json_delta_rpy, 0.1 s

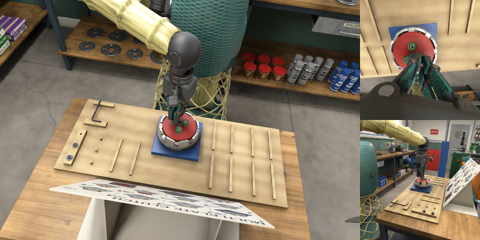R 643 20 125, 0 -1 -100, -29 -96 1, 8. Camera 1171 104 752, -62 -8 -78, -23 97 8

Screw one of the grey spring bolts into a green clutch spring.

{"arm": {"position": {"x": 1.5, "y": 1.9, "z": 0.0}, "rotation": {"roll": 0.1, "pitch": -0.4, "yaw": -12.2}, "grip": 0.00}}
